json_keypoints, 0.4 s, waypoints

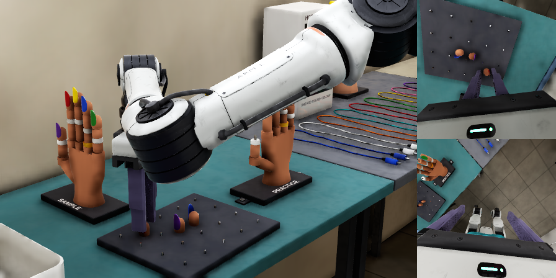R 370 45 348, 0 0 -100, -1 -100 0, 128. L 219 587 44, 0 0 -100, -97 24 0, 30. Camera -824 390 553, 94 8 -32, 8 -100 0
{"right": {"points": [370.0, 44.5, 468.1, 370.8, 118.7, 348.3, 369.7, -29.3, 348.0]}, "left": {"points": [218.9, 587.0, 163.7, 194.4, 593.3, 43.7, 243.0, 581.1, 43.6]}}

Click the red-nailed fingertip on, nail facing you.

{"left": {"points": [218.2, 587.2, 153.6, 208.6, 590.1, 33.6, 228.1, 585.2, 33.6]}}
